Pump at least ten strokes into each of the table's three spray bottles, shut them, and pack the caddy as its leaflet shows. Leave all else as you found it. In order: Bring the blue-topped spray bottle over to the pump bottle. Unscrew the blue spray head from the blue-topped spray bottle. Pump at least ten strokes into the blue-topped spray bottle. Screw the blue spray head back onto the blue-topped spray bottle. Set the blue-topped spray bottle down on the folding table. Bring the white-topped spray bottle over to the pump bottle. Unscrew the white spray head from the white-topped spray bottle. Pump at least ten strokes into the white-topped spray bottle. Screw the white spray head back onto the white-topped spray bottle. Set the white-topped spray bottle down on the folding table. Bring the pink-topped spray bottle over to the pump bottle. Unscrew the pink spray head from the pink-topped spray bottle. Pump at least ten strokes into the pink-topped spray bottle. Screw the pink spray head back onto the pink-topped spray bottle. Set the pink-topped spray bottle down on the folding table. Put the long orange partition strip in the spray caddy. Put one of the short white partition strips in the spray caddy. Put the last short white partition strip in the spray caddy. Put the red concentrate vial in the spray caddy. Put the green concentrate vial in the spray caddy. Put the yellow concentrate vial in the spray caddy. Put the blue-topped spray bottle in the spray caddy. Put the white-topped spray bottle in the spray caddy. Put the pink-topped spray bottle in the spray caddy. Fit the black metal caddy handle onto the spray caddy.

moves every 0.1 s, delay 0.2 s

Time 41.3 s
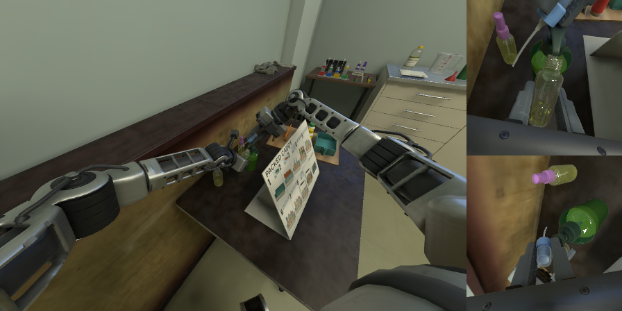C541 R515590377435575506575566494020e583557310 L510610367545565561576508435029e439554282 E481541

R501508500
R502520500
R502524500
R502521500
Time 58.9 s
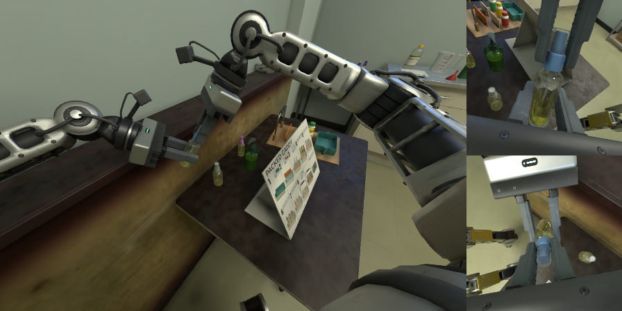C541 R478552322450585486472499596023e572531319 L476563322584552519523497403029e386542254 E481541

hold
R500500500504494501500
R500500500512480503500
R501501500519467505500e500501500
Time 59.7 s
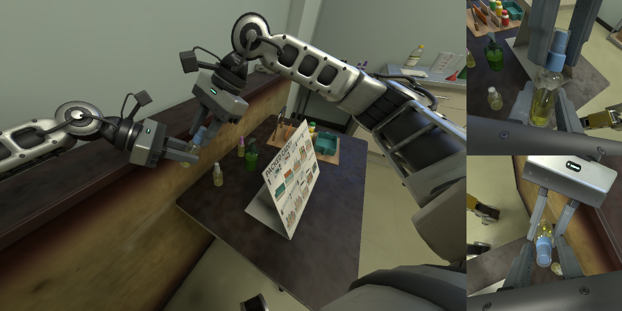C541 R478553322449585486430469564033e572532319 L476564322583552518523497403029e386542255 E481541

R500500500526455507500
R500500500526456508500
R500500500526456508500
R500500500526456507500
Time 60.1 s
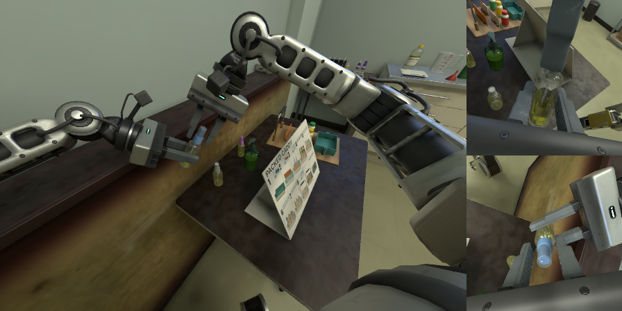C541 R478553322450585485415449491033e571534319 L476564322583552518523497403029e386542255 E481541

R500500500526456507500
R500500500526456508500
R500500500526455508500
R500500500527455508500
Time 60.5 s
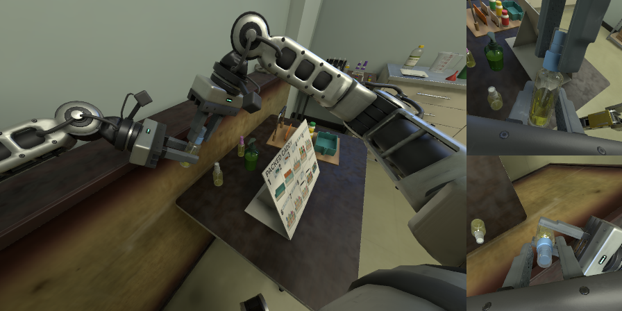C541 R478553322450585485450458424033e570536319 L476564322583552518523497403029e386542255 E481541

R500500500527456507500
R500500500526456507500
R500500500526456507500
R500500500526456507500
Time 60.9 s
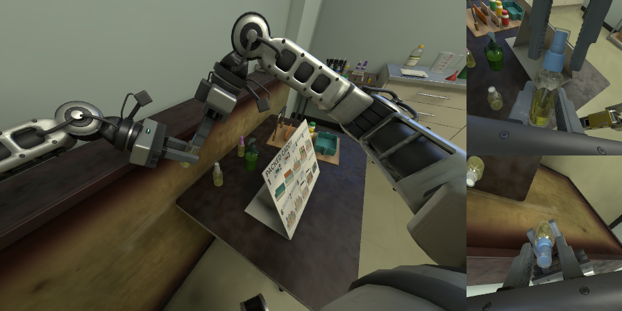C541 R478552322450585486516493402033e569538319 L476564322583552518523497403029e386542255 E481541

R500500500526455508500
R500500500526455508500
R500500500526456507500
R500500500526457507500
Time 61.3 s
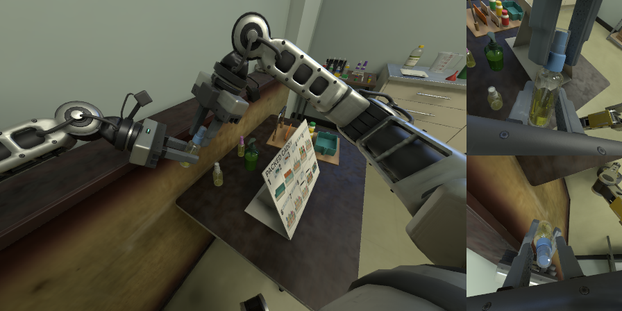C541 R478553322449585485572532438033e568540319 L476564322583552518523497403029e386542255 E481541

R500500500524460507500
R500500500519468505500
R500500500510483502500
hold
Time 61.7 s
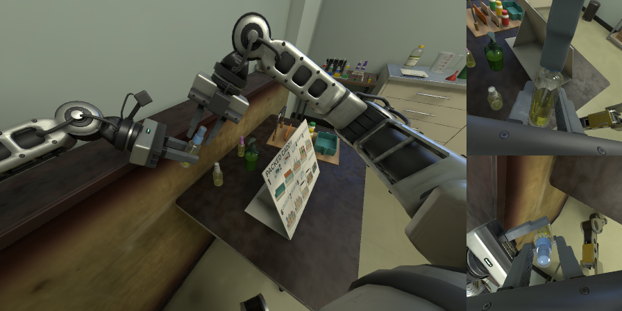C541 R478552322449585486585552506033e567542319 L476564322583552518523497403029e386542255 E481541

hold
hold
hold
R500500500500500500467
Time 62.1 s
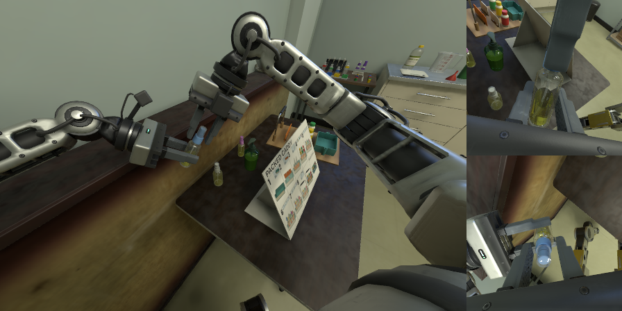C541 R478553322450585486584552516033e567542319 L476564322583552518523497403029e386542255 E481541

hold
hold
hold
R500501500498504499500
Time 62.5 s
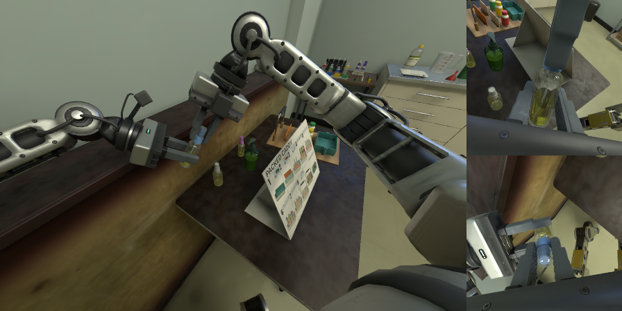C541 R478552322450585486584552516020e567542319 L476564322583552518523497403029e386542255 E481541

R500501500490517497500
R500500500481531495500
R500500500477540493500
R500501500475543493500
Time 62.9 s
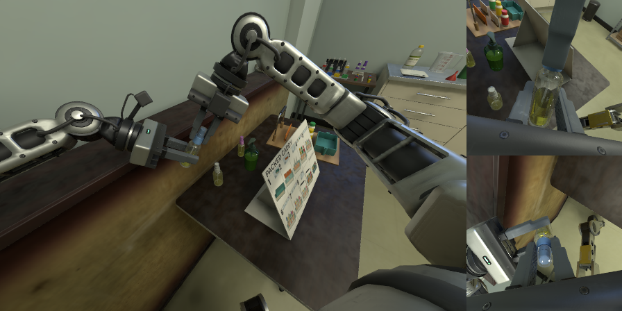C541 R478553322450585485586550495020e567542319 L476564322583552518523497403029e386542255 E481541

R500501500474544493500
R500500500474544492500e504493500
R500500500474544492500
R500501500474545492500
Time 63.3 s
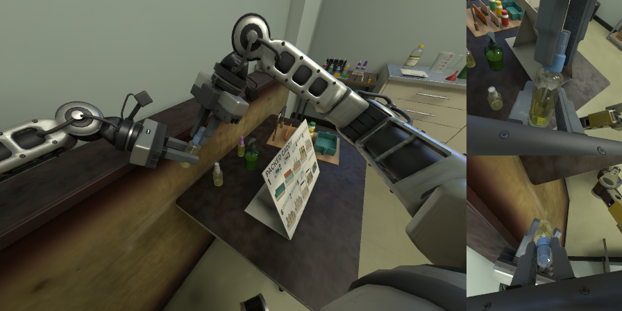C541 R478553322449585485565526428020e568541319 L476564322583552518523498403029e386542255 E481541

R500501500474545492500
R500501500474544492500
R500501500475544492500
R500501500474545491500
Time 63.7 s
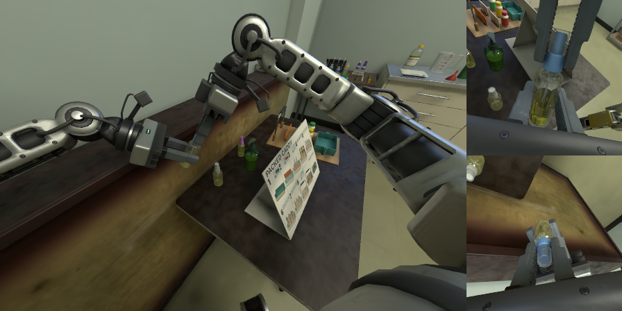C541 R478553322449585485505485401020e569538319 L476564322583552518523498403029e386542255 E481541

R500501500474545491500
R500501500474544492500
R500501500474544492500
R500501500474544491500
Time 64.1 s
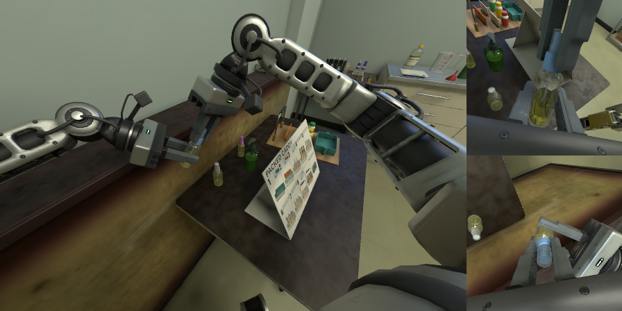C541 R478553322449585485442453433020e570537319 L476564322584552518523498403029e386542254 E481541

R500501500474544491500
R500501500474545491500
R500501500474545491500
R500501500474544491500
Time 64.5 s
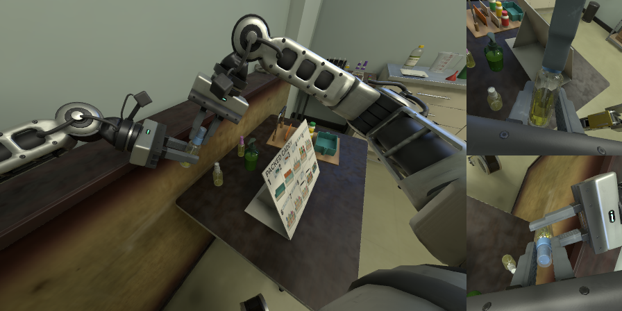C541 R478553322449585485414449505020e571535319 L476564322584552518523497403029e386542254 E481541

R500501500474544492500
R500501500474544492500
R500500500474542493500
R499500500478536494500
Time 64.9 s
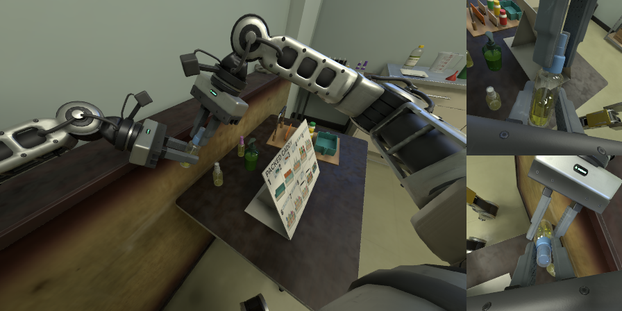C541 R478553322449585486436474573021e572533319 L476564322584552517522497403029e387542255 E481541

R499500500487522496500
hold
R500501500
hold
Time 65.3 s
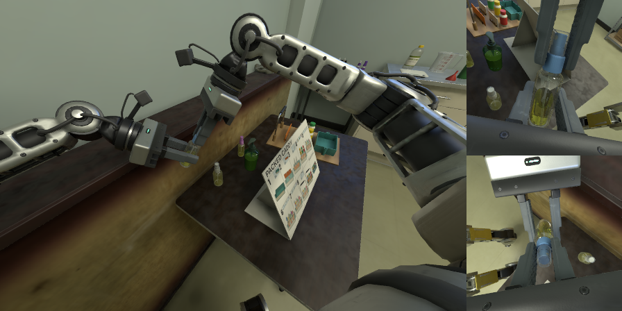C541 R478553322450585486471499596020e572531319 L476564322584552517522497403029e387542255 E481541

hold
hold
hold
hold
